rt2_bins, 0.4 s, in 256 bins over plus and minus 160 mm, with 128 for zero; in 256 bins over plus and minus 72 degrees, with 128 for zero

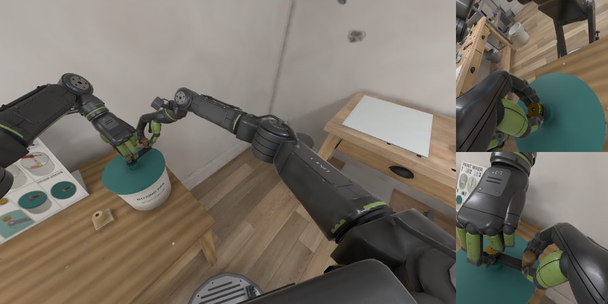R 592 155 232, -30 46 -84, 68 71 15, 15, tips 15 32 124, 25 62 125, 7 61 124, -10 43 56, -22 41 51. L 538 212 232, 0 -1 -100, 70 71 -1, 21, tips 15 -29 124, 24 -64 125, 6 -65 125, -10 -42 56, -22 -42 51. Base. Camera 105 -20 620, 67 -18 -72, -25 -97 0

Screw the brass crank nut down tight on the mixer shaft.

0 128 128 128 128 128 128 255 128 128 128 128 128 128 128 128 128 128 128 128 128 128 128 127 128 128 128 128 151 185 128 137 130 129 121 129 128 121 130 128 128 128 128 128 128 128 128 128
